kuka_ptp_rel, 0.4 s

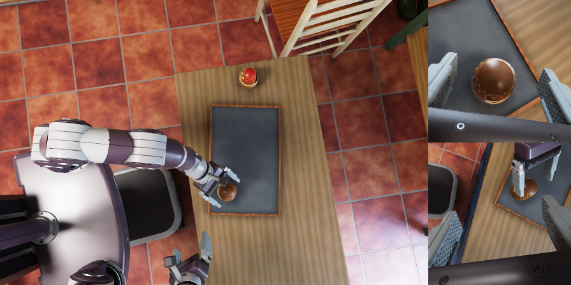R joints 23 4 20 134 58 42 -8, 318 -160 300, 17 55 -82, 88 29 38, 94. L joints -19 33 56 82 141 37 8, 460 -41 110, 43 -55 -72, -79 -61 0, 94. Torso joints 870. Base. Camera 414 -14 1416, 4 11 -99, 97 -26 1

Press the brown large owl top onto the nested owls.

R: PTP_REL {A1 0.06, A2 -0.14, A3 0.04, A4 0.14, A5 0.05, A6 -0.02, A7 -0.13}
L: PTP_REL {A1 -0.67, A2 10.26, A3 -0.25, A4 -8.86, A5 1.71, A6 0.87, A7 -1.32}
